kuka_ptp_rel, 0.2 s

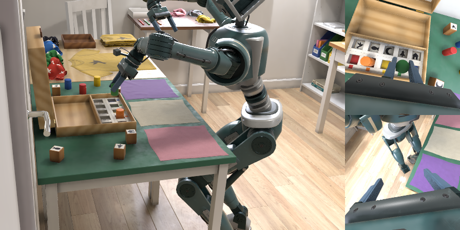R joints 128 44 -124 81 -27 112 -120, 389 -245 1009, -60 29 -74, 42 91 1, 110. L joints 116 44 -118 118 -114 80 105, 500 234 866, 51 28 -81, 49 -87 0, 31. Torso joints 249. Base. Camera -80 1869 1525, 18 -90 -41, -97 -22 6

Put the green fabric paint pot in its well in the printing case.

R: PTP_REL {A1 -0.03, A2 0.11, A3 -0.02, A4 0.08, A5 -0.07, A6 -0.05, A7 -0.07}
L: PTP_REL {A1 -2.26, A2 -1.99, A3 -2.68, A4 -0.25, A5 -3.14, A6 -2.05, A7 4.13}
L: GRIP(27.7)
